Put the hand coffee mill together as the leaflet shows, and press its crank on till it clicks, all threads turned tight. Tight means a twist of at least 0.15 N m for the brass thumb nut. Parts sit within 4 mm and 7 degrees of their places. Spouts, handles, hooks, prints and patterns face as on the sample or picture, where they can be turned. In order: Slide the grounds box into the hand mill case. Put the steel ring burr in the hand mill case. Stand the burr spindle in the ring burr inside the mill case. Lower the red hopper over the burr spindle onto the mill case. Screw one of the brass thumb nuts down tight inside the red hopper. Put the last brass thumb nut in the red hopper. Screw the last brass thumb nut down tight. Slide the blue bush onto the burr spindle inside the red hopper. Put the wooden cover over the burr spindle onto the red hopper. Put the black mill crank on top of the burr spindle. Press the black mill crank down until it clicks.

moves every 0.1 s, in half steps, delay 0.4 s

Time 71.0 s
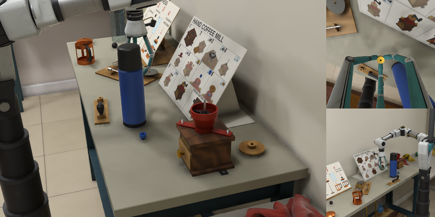C527 R469648612499600500520500402018t500485698i513508698m487508698e479554528

R601468404
R594468397
R587468390
R580466385
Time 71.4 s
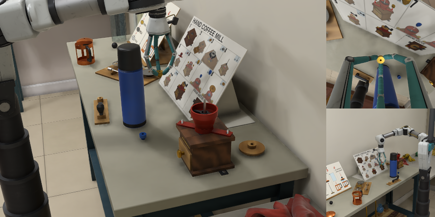C527 R491643598500600500521500402018t500485698i514508698m487508698e479553511

R571468379
R566468375e476498410
R559468371e472496412
R552468368497498500500
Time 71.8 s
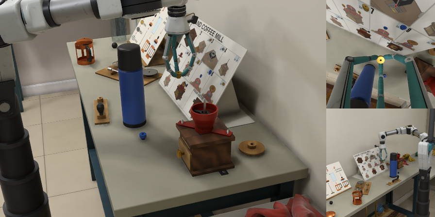C527 R507638581500600500521500402018t500485698i514508698m487508698e477553497

R546468367i477488490m522487490
R542468365
R542470365
R541468364
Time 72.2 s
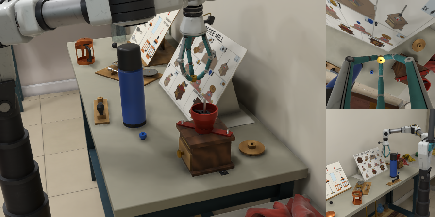C527 R517633560500600500521500402018t500485698i514508698m487508698e473553482

R541470366
R541474364e467508443
R540490369500498500500e469512449
R538514376e471514455
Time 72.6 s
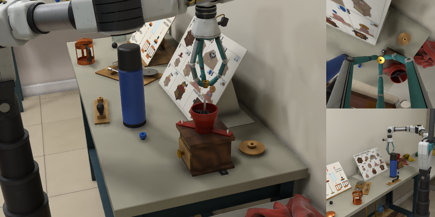C527 R524629541500600500522500402018t500485698i513508698m487508698e469553472

R530546396
R523576421
R513588449
R506582474
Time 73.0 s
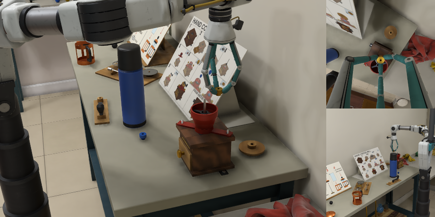C527 R532627516500600500523500403018t500485698i513508698m487508698e462555460

R500560490
R497532500
hold
hold
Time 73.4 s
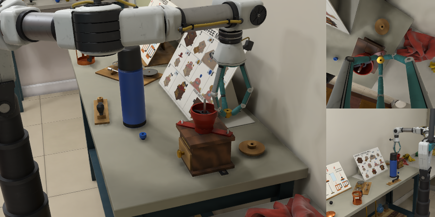C527 R535640506499600500523500403018t500485698i513508698m487508698e460560457

hold
hold
hold
hold
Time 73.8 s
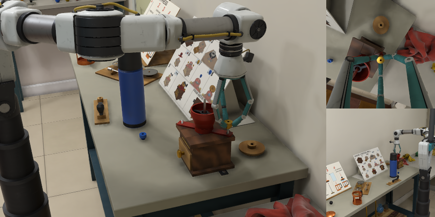C527 R536644505500600500523500403018t500485698i513508698m487508698e460562457

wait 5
R494500502500494500500
R493504500500490500500
R493508500500490500500
R493512500
R496512501
R496512501t500514496i477489490m523489490
R496508501
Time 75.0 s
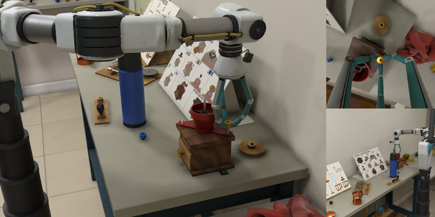C527 R535645505500600500526500403018t500485698i513508698m487508698e460562457

hold
R494500502
hold
hold
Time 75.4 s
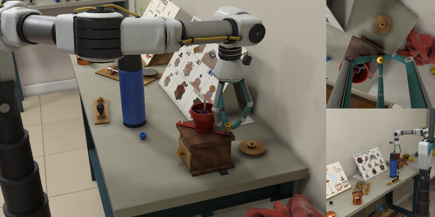C527 R535647505500600500528500404018t500485698i514508698m488508698e460563457

R494498502500514500500
R494498502500530500500i476489490m521487490
R494498502500556500500
R494498502500574500500
R494498502500574500500
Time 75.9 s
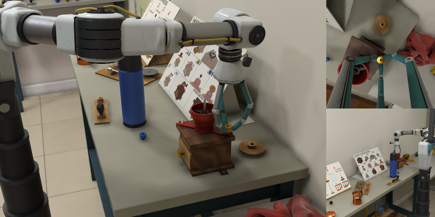C527 R535648505500600500527500404018t500485698i514508698m488508698e460563457

R494498502500562500500e502496503
R494498502500538500500
R494498502500520500500
hold
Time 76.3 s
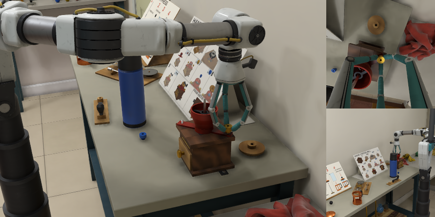C527 R535648505500600500498500400018t500485698i514508698m488508698e460563457

hold
hold
R494496502t500510497i481492493m516491494
R493494500t500504499i493497498m505497498
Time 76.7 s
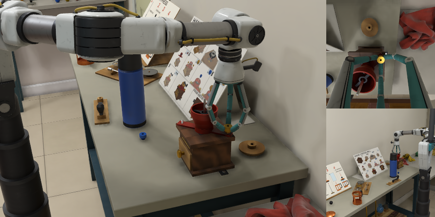C527 R535648505500600500477500403018t500485698i514508698m488508698e460562457

R489494498500502500500t500499500i501500500m499500500
R485494496500506500500t500499500i501501500m499501500
R478494493500508500500t500499500i501501500m498501500
R477492492500510500500t500499500i500501500
R477492492500508500500t500496499i503503499m494503500
R479492491500508500500t500488500i509506500m489506501
R480494485t500487500m489505501
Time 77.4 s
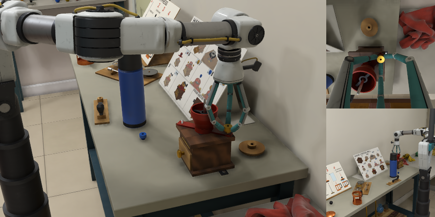C527 R535648505500600500475500403022t500482699i517508699m487508698e460562456

R482496481t500492501
R495496482t500499501
R514496488m499501500
R523498494
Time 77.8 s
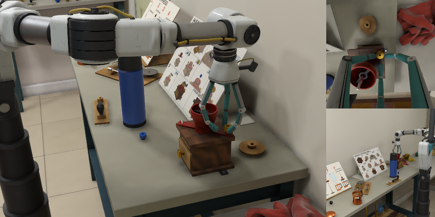C527 R532647504500600500471500404036t500475699i521512698m480512698e458562454

R525498494
R522498489t500504499
R519498482
R512498475t500506499
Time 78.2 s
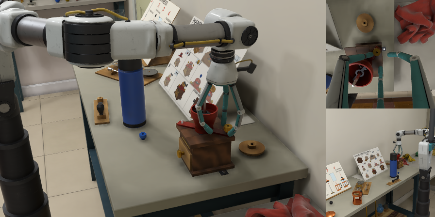C527 R531647501500600500470501405050t500467700i527515699m474515699e456563452

R504500471t500508498
R491500467t500509498
R480500468t500510498
R466498475t500510498
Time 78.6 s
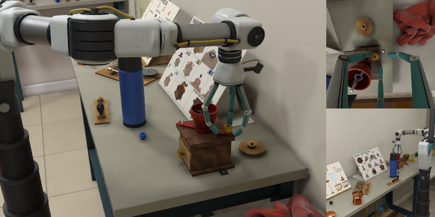C527 R535647500500600501470501405053t500464700i527515699m473516699e458563454

R459496490t500506499
R460496506t500501500
R467496519t500496501
R477498526t500494501
